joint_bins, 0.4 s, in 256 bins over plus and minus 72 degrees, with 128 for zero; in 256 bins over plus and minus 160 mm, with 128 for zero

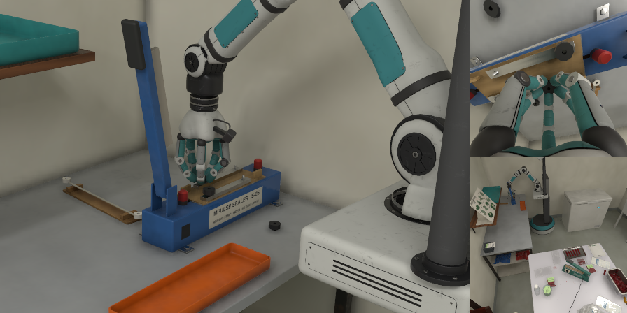R joints 5 32 100 0 48 -26, 608 -45 900, 0 0 -100, 93 37 0, 19, tips 0 -17 145, 17 -5 146, 11 13 146, -10 14 145, -17 -5 146. Torso joints 650. Base. Camera -454 1107 1498, 61 -72 -33, -75 -66 5

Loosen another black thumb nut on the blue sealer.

128 128 128 129 128 48 6 128 128 128 128 128 128 128 128 128 128 129 128 128 129 128 128 128 128 128
